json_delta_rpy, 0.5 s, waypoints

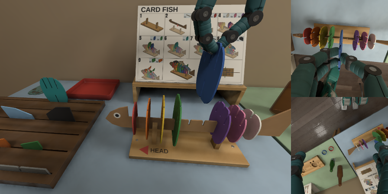R 316 -196 485, 0 0 -100, 0 100 0, 126, tips 0 -75 146, 12 74 147, -12 74 147. L 437 60 254, -4 6 -100, 47 -88 -7, 0, tips 0 8 145, 12 -7 146, -12 -6 146. Base. Head 32 32. Camera 184 47 284, 72 44 -53, 52 -85 0

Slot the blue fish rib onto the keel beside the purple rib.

{"right": {"position": {"x": 0.4, "y": 0.3, "z": -0.4}}, "left": {"position": {"x": 5.3, "y": -23.9, "z": -50.0}, "rotation": {"roll": -0.4, "pitch": -0.6, "yaw": -3.5}, "thumb": {"thumb_x": 0.0, "thumb_y": -14.0, "thumb_z": -7.3}, "index": {"index_x": 0.0, "index_y": 10.8, "index_z": -4.8}, "middle": {"middle_x": 0.0, "middle_y": 11.6, "middle_z": -5.6}}, "base": {"forward": -0.2, "left": 0.2, "turn_left": 0.0}, "head": {"pan": -0.1, "tilt": -0.1}}
